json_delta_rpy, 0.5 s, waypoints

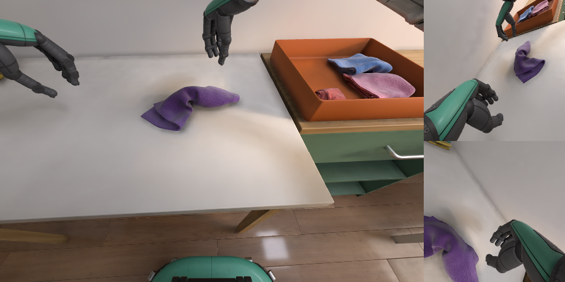R 647 -13 909, 4 2 -100, 86 51 4, 26, tips 15 26 124, 21 67 125, 4 67 125, -12 68 122, -27 70 109. L 523 311 906, 7 -6 -100, -81 57 -9, 29, tips 15 -25 124, 21 -69 125, 4 -69 126, -13 -70 122, -28 -72 109. Base. Head 0 32. Camera 245 0 1087, 59 0 -80, 0 -100 0

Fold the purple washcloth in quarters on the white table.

{"right": {"position": {"x": 42.5, "y": -14.9, "z": -18.5}, "rotation": {"roll": -0.8, "pitch": 2.4, "yaw": 35.3}, "thumb": {"thumb_x": 0.3, "thumb_y": -0.1, "thumb_z": -0.6}, "index": {"index_x": 0.0, "index_y": 0.2, "index_z": 0.3}, "middle": {"middle_x": 0.0, "middle_y": -0.2, "middle_z": 0.0}, "ring": {"ring_x": 0.0, "ring_y": -0.1, "ring_z": 0.0}, "little": {"little_x": 0.0, "little_y": -0.2, "little_z": 0.0}}, "left": {"position": {"x": 1.9, "y": -86.5, "z": -31.1}, "rotation": {"roll": 1.1, "pitch": 1.9, "yaw": -4.1}, "thumb": {"thumb_x": 0.0, "thumb_y": 0.0, "thumb_z": 0.3}, "index": {"index_x": -0.4, "index_y": -0.4, "index_z": 0.1}, "middle": {"middle_x": 0.0, "middle_y": -0.1, "middle_z": -0.4}, "ring": {"ring_x": 0.0, "ring_y": 0.1, "ring_z": 0.0}, "little": {"little_x": 0.1, "little_y": 0.2, "little_z": 0.0}}}
